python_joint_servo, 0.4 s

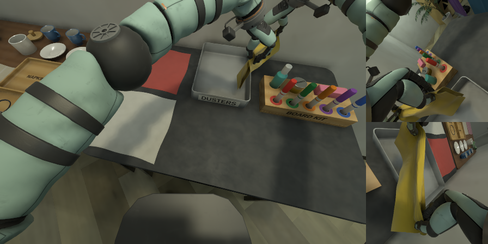R joints 96 51 -67 43 123 -89 -49, 713 -317 149, 25 -42 -87, 21 90 -37, 1, tips 14 21 104, 17 33 102, 4 36 104. L joints 111 1 -65 30 132 -78 -36, 565 -213 163, 16 -4 -99, 22 97 0, 0, tips 13 -34 103, 19 -45 105, 4 -46 104. Torso joints 171. Base. Head 0 49. Camera 183 -2 467, 48 0 -88, 0 -100 0
right.servo_j([1.680, 0.898, -1.175, 0.750, 2.149, -1.550, -0.863])
right.gripper.move(0.001)
right.move_thumb(0.014, 0.021, 0.104)
right.move_index(0.017, 0.033, 0.102)
right.move_middle(0.004, 0.036, 0.104)
left.servo_j([1.941, 0.015, -1.139, 0.530, 2.309, -1.356, -0.633])
left.gripper.move(0.000)
left.move_thumb(0.013, -0.034, 0.103)
left.move_index(0.019, -0.045, 0.105)
left.move_middle(0.004, -0.046, 0.104)
torso.move(0.171)
base.move(0.000, 0.000, 0.000)
head.move(0.002, 0.851)

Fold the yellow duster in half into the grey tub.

right.servo_j([1.629, 0.935, -1.218, 0.810, 2.149, -1.462, -0.896])
right.gripper.move(0.000)
right.move_thumb(0.014, 0.036, 0.100)
right.move_index(0.015, 0.027, 0.099)
right.move_middle(0.004, 0.033, 0.102)
left.servo_j([1.893, 0.043, -1.176, 0.641, 2.224, -1.242, -0.635])
left.move_thumb(0.014, -0.047, 0.098)
left.move_index(0.017, -0.034, 0.101)
left.move_middle(0.004, -0.042, 0.103)
torso.move(0.172)
head.move(0.003, 0.851)
